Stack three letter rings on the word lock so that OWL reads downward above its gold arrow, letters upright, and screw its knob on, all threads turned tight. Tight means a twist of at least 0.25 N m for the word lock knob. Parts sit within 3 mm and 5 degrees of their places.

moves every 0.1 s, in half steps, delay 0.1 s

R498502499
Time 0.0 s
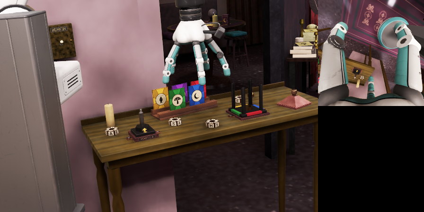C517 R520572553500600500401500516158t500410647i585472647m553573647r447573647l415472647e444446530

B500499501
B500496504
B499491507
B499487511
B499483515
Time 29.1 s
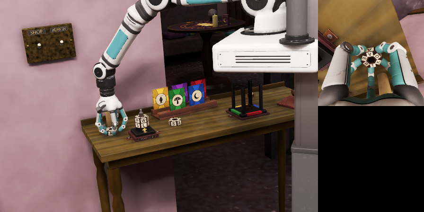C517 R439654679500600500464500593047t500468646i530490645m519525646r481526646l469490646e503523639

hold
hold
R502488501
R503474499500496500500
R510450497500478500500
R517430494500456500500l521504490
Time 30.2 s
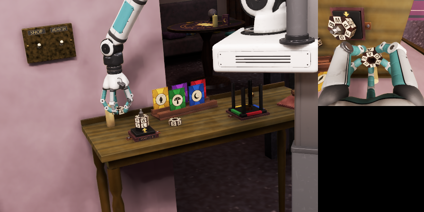C517 R451629674499600500412499548047t500468646i530490645m519525646r482526646l469490646e509495637

R577452468501416498500
R579466469499422497500
R574482471498434499500
R549504480498456499500
R523518492501474498500
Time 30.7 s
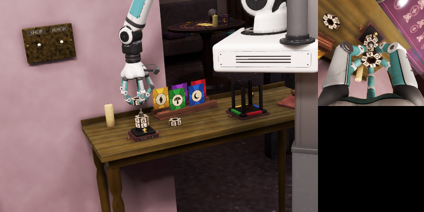C517 R470620666499600500402499481047t500468646i530490645m519525646r482526646l469490646e519476633

R507516498501488498500
hold
hold
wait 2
Rm487485491r511482490l521503490
hold
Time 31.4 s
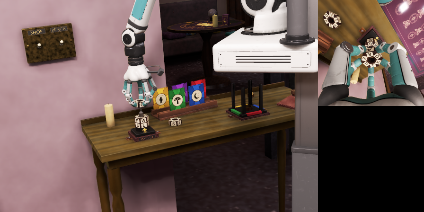C517 R472622665500600500404500473047t500468646i530490645m519525646r482526646l469490646e519476633

R503502499
hold
hold
R502518501
R502534501499498502500t500515493i482506492m489485492r512483491
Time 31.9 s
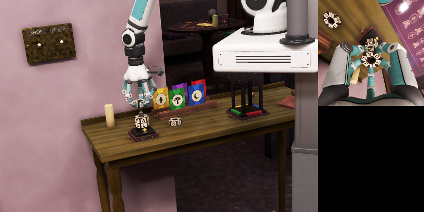C517 R472623665500600500404500473047t500468646i530490645m518526645r481525646l469489646e519476633

R502542501
R502542501
R503534499
R503524499
R503512499
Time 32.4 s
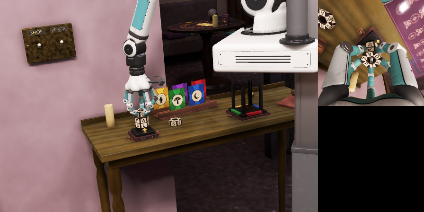C517 R472632665500600500404500472047t500468646i530490645m518525645r481525646l469489646e516483636

hold
hold
R502504501t500512495i486504494m492488495r509487494l517503493
Rt500504498i495501498m497496498r503496498l506501498
Rt500499500i501500500m500501500r499500500l499500500
hold
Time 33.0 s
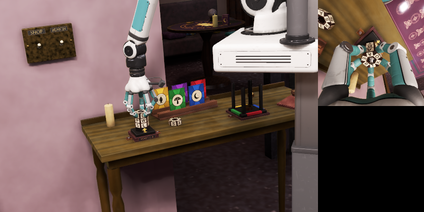C517 R472633665500600500404500472049t500467646i530490646m519526646r481526646l468489646e515484636

Rt500499500r499500500
R503500499i501500500m500501500r500501500l500499500
R503486499t500497500i503499500m502502500r499502500l498499500
R506468502t500493500i508497500m505507500r495507500l493497500
R518444514t500492500m506507500r495507500l492497500
R536426529500502500500t500495501i506498501l494498501
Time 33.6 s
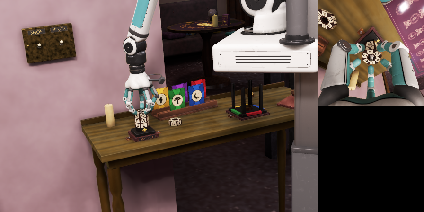C517 R472629666500600500404500472060t500461646i536488646m522531646r477530646l463488646e516481635

R564434551501504498500m502502501
R587454569501504498500m501501501
R598476578498504499500i501500500l500501500
R601488581498504499500
R601498581500504500500
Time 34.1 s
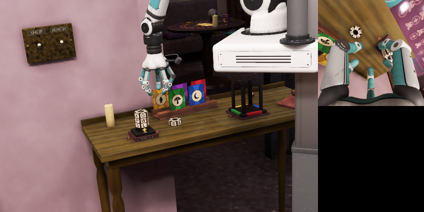C517 R492615682500600499403500476069t500458647i540487646m525535647r474534646l459486647e531470640

R601504581503504499500t500499500
R602510579501504498500
R602512579501506498500
R602514579
R599514580502506501500
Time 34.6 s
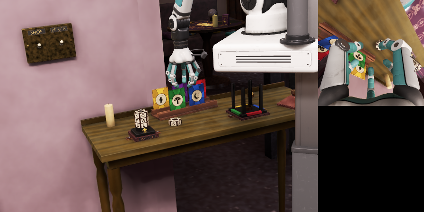C517 R519617704500600499402500480070t500457647i541487646m525535647r474534646l459487647e545471652

R600514578502506501500
R600512578501506498500
R600512578501504498500
R599514580503504499500
R600514578503506499500
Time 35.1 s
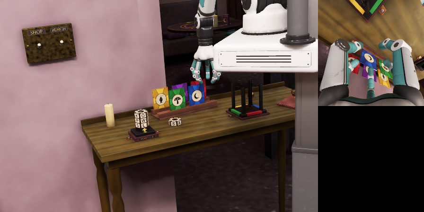C517 R546620726500600499401500484070t500457647i541487646m525535647r474534646l459487647e560478664

R600514578501506498500
R600516578500504500500
R599520576500504500500
R599526576503506499500
R597532575
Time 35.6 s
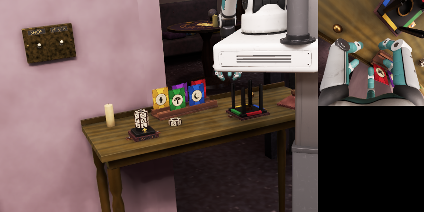C517 R573625748500600499401500489070t500457647i541487646m525535647r474534646l459487647e575491674

R594542574503504499500
R587552569
R571564554500504500500
R551570540
R526558521503502499500
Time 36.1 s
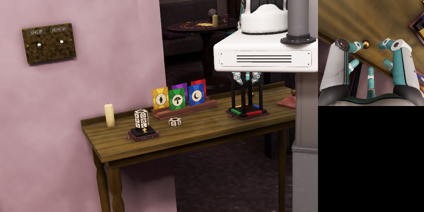C517 R596638766500600499400499492070t500457647i541487646m525535647r474534646l459487647e587518681

R508540507
R502518501
hold
hold
hold
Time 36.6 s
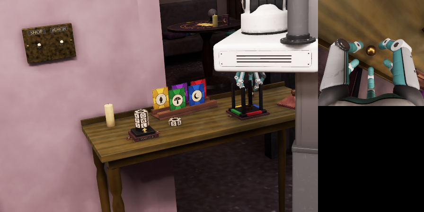C517 R598645768500600500400500493070t500457647i541487646m525535647r474534646l459487647e589531681

hold
hold
hold
R497500497
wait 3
R501518496500502500500t500504500i497501500m498497500r502498500l504501500
R502532494t500508500i494502500m496494500r504495500l507502500
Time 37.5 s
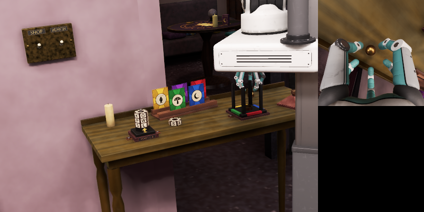C517 R598645768500600500400500493070t500457647i541487646m525535647r474534646l459487647e588530681

R502538494500502500500t500510500i491503500m494491500r506493500l510503500
R503530499t500511500i489504500m493490500r507491500l511503500
R501522498t500511500i489504500m493490500r507491500l511504500
R501512498t500511500i489504500m493490500r507491500l511504500
Rt500508500i489503500r507491500l511504500
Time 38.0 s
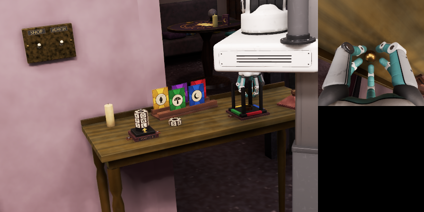C517 R598653767500600500400500494044t500471647i529491647m518524647r482525646l471491647e588539681

Rt500506500i495501500m496495500r503496500l506502500
R499502497t500500499i495501500m497496500r503496500l505501500
R499502497t500504498i496501498m496495497r502497498l505501497
Rt500510495i488504494m492489493r507490494l513504493
Rt500516493i482506489m488484488r511485490l520507488
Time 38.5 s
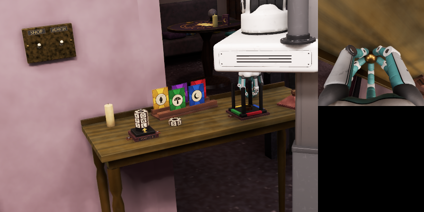C517 R598654767500600500400500494028t500477647i520493647m513517647r487518646l480493647e588539681

Rt500514493i484506490m489485489r510486491l518506489
Rt500510495i488504493m492487492r507489493l515504492
hold
hold
R501486498i488505493r506489494
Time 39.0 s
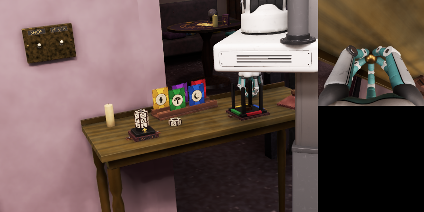C517 R598654767500600500400500494026t500479646i519493646m512517646r488517646l481494646e588539681

R499470497502498501500
R489444489502490501500t500511494i487505492m491487491r507488493l515505491
R475426477500478500500t500511495i488505493m491488492r506489494l514505492
R453422462500470500500t500512494i486505492m490486491r507487493l516505491
R435432446498466499500t500514493i483506491m489483489r509485491l519506489
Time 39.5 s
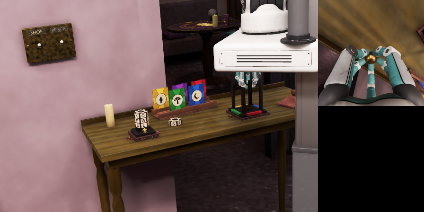C517 R595641765500600501401500483026t500479646i519494646m512517646r488517646l481494646e587523681

R421444434498462499500t500515492i482506490m488482488r510484490l520506488
R411454426500456500500
R404464421500454500500
R402470421497452501500m489482488
R401474418497450501500
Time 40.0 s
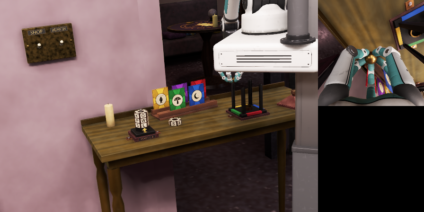C517 R571628746500600501415501447025t500479646i519494646m512517646r488517646l481494646e576495675

R401478418498448499500
R401480418500446500500
R402482421499446502500
R402484421499446502500
R401484418498446499500
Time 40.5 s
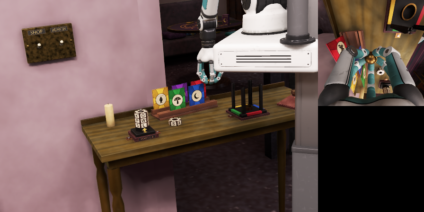C517 R544622725500600501451501413025t500479646i519494646m512517646r488517646l481494646e561480666

R401482418498446499500
R401482418499446502500i483507490r509483490
R401484418499446502500
R403484419499446502500
R402484421499448502500
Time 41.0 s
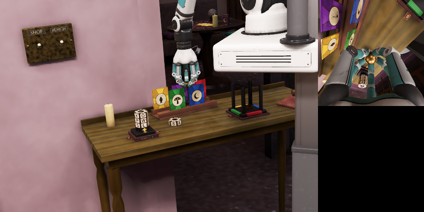C517 R517617703500600501500501400025t500479646i519494646m512517646r488517646l481494646e547472654

R401484420500450500500
R401488420500450500500
R401492420497452501500
R402498421497456501500
R402506421499458502500
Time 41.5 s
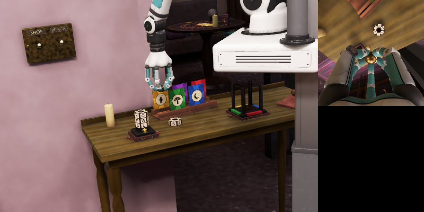C517 R490614681500600500545500411025t500479646i519494646m512517646r488517646l481494646e533469641

R413520427499462502500
R428534442499468502500
R455538463499478502500
R479534483499486502500
R495522496
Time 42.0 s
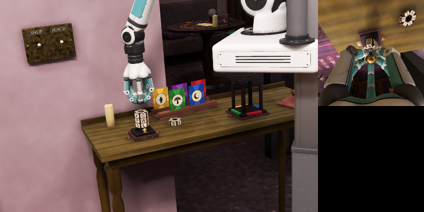C517 R471621665500600500569500428025t500479646i519494646m512517646r488517646l481494646e520475633

hold
R504502501500500500500
Ri483506490m490482488r508483490l520507488
hold
hold
hold
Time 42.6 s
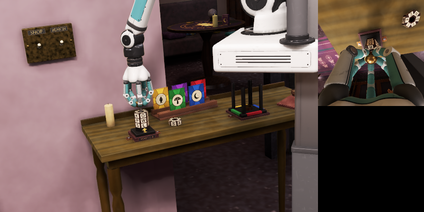C517 R471623665500600500571500429025t500479646i519494646m512516646r488517646l481494646e518477633

hold
R504500501
hold
R504500501
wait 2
R505508498
R507516494
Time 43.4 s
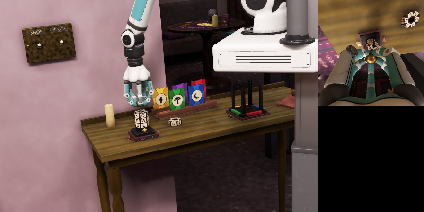C517 R471623666500600500571500429025t500479646i519494646m512516646r488517646l481494646e519477634

R506518496
R503516499
R502516501
R503512499
R503506499
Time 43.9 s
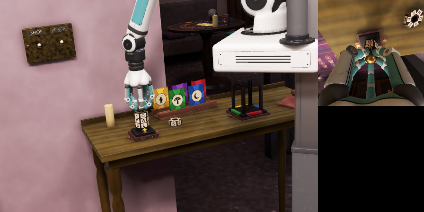C517 R471627665500600500571500429025t500479646i519494646m512516646r488517646l481494646e517479634

hold
hold
R504504500500518500500
R503504499500542500500
R503504499498570499500
R503504499498592499500
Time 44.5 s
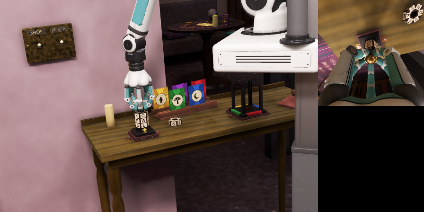C517 R471627665500600501560501420025t500479646i519493646m512516646r488517646l481494646e517479635

R503504499500604500500
R503504499500606500500
R503504499500606500500
R503504499500606500500
R503502499498606499500
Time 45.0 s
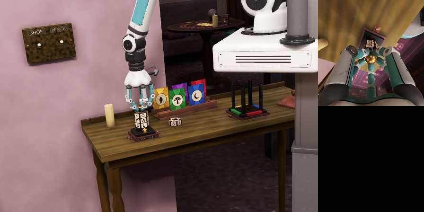C517 R471627665500600500473500404025t500479646i519493646m512516646r488517646l481494646e517480635

R503502499498606499500
R503504499500606500500
R503502499500604500500
R503502499499604502500
R502504501499606502500m490482489l521506488
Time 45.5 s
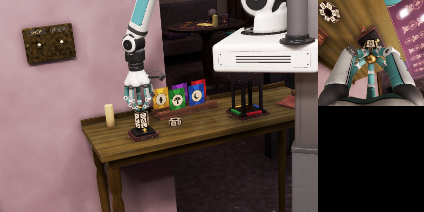C517 R471627665500600500405500469025t500479646i518493646m512516646r488517646l480494646e517480634

R502502501500606500500
R502502501500604500500
R502502501500604500500
R502502501499604502500
R502502501499604502500
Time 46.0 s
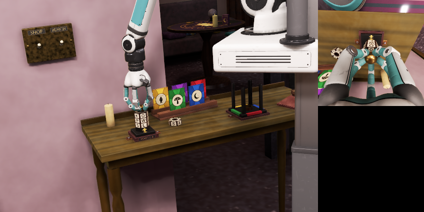C517 R471628665500600500421500561025t500479646i519493646m512516646r488517646l481494646e517480634

R502502501500604500500
R502502501500604500500i484508491r507482490
R502502501500606500500
R504502501500606500500
R504502500502604501500
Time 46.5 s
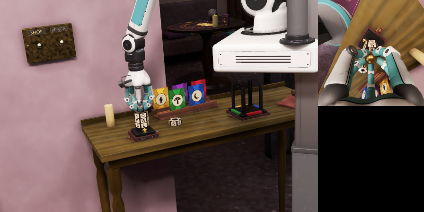C517 R471628665500600500506500600025t500479646i519494646m512516646r488517646l481494646e517480635

R504502500502604501500
R504502500500604500500
R504502500500604500500
R504502500500604500500
R504502500500604500500
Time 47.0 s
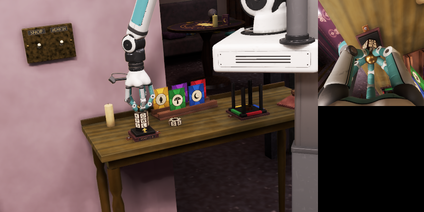C517 R471628665500600500586500551025t500479646i519494646m512516646r488517646l481494646e517480635

R504502500500606500500
R504502500500604500500
R504502500500578500500
R504502500500536500500
hold
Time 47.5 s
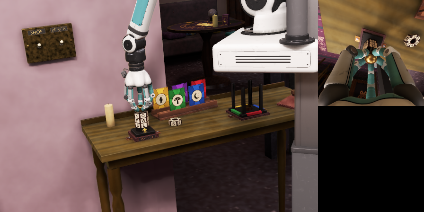C517 R471628665500600500593500464025t500479646i519494646m512516646r488517646l481494646e517480635

hold
R503502499501502498500t500511495i488505494m492487493r505488494l515505492
R503502499499504497500t500503498i496501498m498496498r501496498l505501498
R504502500499504497500t500499500i501500500m501500500r499500500l499500500
R504502500500502500500r499500500
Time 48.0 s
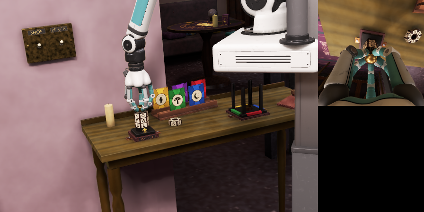C517 R471628665500600500591500459026t500478646i519493646m513517647r488517646l481494647e517480635

R503504499500492500500t500500499m500501500r500501500
R502504501500476500500t500500499i501501500m500501500r499501500l500500499
R502502501500444500500t500497500i503500500m502503500r498503500l497499500
R503502499500412500500t500494500i507498500m505506499r496505500l493498500
R503502499500396500500l492498500
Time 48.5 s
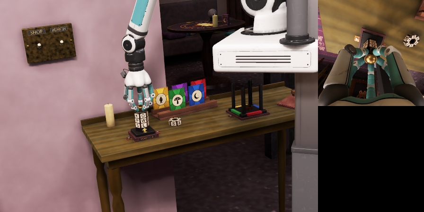C517 R472628665501600500597499478031t500476646i521493646m513519647r487519646l478492646e517480635

R502500501500392500500t500497500m503504500l495499500
R502500501498392499500l498500500
R502500501498394499500
R502500501499394502500l501500500
R502500501499394502500m499500500l501500500
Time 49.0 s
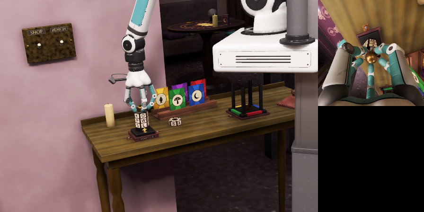C517 R472628665501600500573499569042t500471646i528491646m518524646r483523646l472491647e517480635

R502502501500392500500
R502502501500392500500
R503500499498394499500
R503500499498394499500
R502500501500394500500
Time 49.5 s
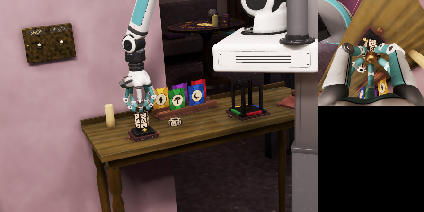C517 R472628665501600500482500598042t500471646i528491646m517524646r483523646l472491647e517480635

R502502501500392500500
R502502501500392500500
R502502501500394500500
R503500499500394500500
R503500499498392499500
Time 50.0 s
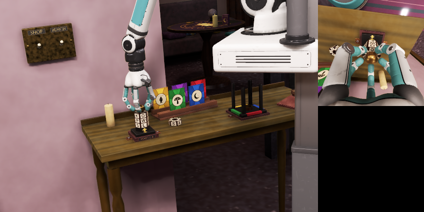C517 R472628665501600500407500538042t500471646i528491646m517524646r483523646l472491647e517480635

R502500501498392499500
R502502501500394500500
R502502501500394500500
R503500499500394500500
R503500499500394500500
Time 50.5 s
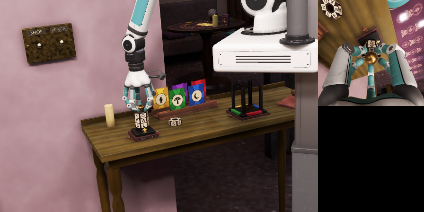C517 R472628665501600500418501443042t500471646i528491646m517524646r483523646l472491647e517480635

R502500501500392500500
R502500501498392499500
R502502501498394499500
R503502499499394502500
R503500499499394502500
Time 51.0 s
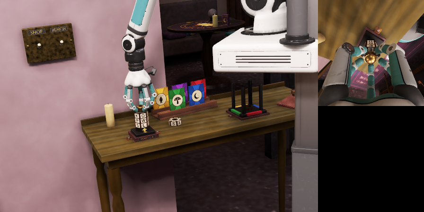C517 R472628665501600500503500400042t500471646i528491646m517524646r483523646l472491647e517480635

R502500501500394500500
R502500501500420500500
R503502499500462500500
hold
hold
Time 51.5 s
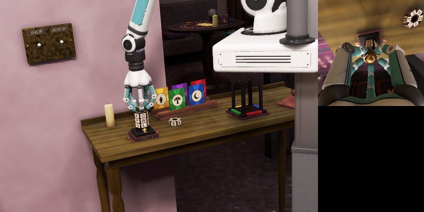C517 R472627665501600500571500430042t500471646i528491646m517524646r483523646l472491647e517480635

R502500501m501500500r499501500
R502500501499504502500t500503500i497501500m499497500r502498500l503501500
R502500501499508502500t500504500i496501500m498496500r502497500l504502500
Rt500504500i496501500l505502500
R502502501500508500500t500504500i496501500m497497500r502497500l505502500
R502502501500522500500t500504500i496502500m497497500r502497500l505501500
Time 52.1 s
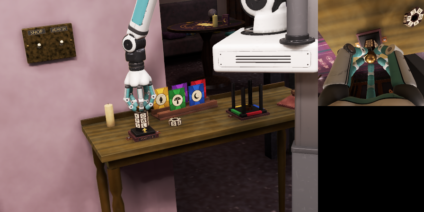C517 R472627665500600500569500428036t500474646i525492646m515521646r485521646l476492647e517479635

R503502499500542500500t500504500i496502500m497497500r502497500l501500500
R503502499500570500500t500501500i499500500m499499500r501499500l502500499
R502502501500592500500t500503498i496501498m498496498r502497498l507501497
R502502501500602500500t500506497i492502496m495493496r505494496l511503495
R503500499500604500500t500508495i489504493m493490493r507491494l514504493
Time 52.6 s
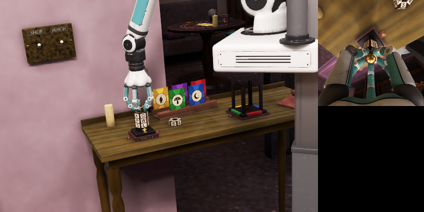C517 R471628665500600500526500403029t500478646i521493646m513518646r487518646l478494647e517480635

R504500500500604500500t500509495i488504493m491489492r507490494l515504492
R504500500500604500500t500510495i487504492m490488492r507489493l516504491
R503500499500604500500t500509496i487504494
R503498499500604500500l516504492
R504498501500604500500r507490494
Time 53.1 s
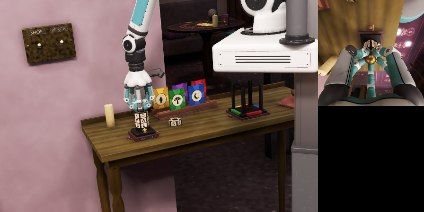C517 R471628665500600500435500424026t500479645i519494645m512517645r488517645l480494646e517480635

R504500501500604500500
R504500500500604500500
R504500500500604500500
R504500501500604500500
R504500501500604500500
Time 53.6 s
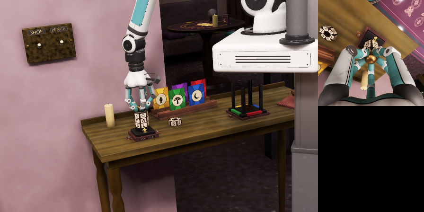C517 R471628665500600500401500510026t500479645i519494645m513517646r488517645l480494646e517480635

R504500500499604502500
R504500500499604502500
R504500500500604500500
R504500500500602500500
R504500500500602500500i486503492l515505492
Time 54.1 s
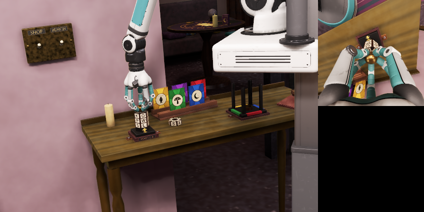C517 R471628665500600500452500588026t500479645i519494646m513517646r488517645l480494646e517480635

R504500500500604500500
R504500500500604500500
R504500500500604500500
R504500500500604500500
R504500500500604500500
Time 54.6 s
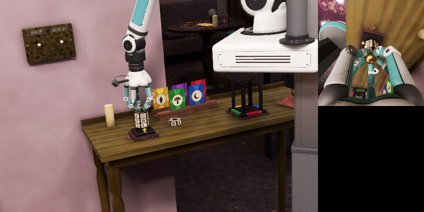C517 R471628665500600500545500590026t500479645i519494645m513517646r489517645l480494646e517480635

R504500500500604500500
R504500500500604500500m489489491r505490494
R504500500500604500500
R504500500500604500500
R504500500500604500500
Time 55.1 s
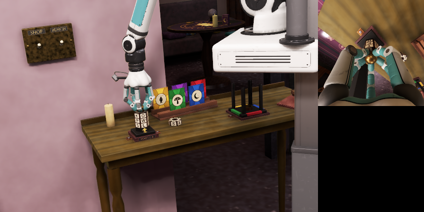C517 R471628665500600500599500514025t500479646i519494645m513517645r488517645l480494646e517480635

R503500499500578500500
R503500499500536500500
hold
hold
R504500500498502499500t500507497i491503495m493492495r504493496l511504495
